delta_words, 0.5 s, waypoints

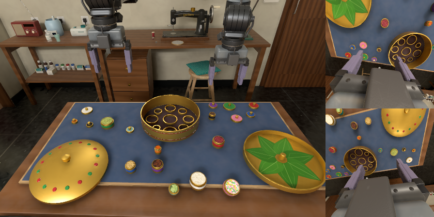R -165 264 571, 0 100 0, -100 0 4, 94. L 217 345 614, 0 100 0, -100 0 4, 94. Base. Camera 596, -2 60 80, 100 3 0

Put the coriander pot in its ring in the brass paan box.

R near 1 L left 1 near 1 B628440499
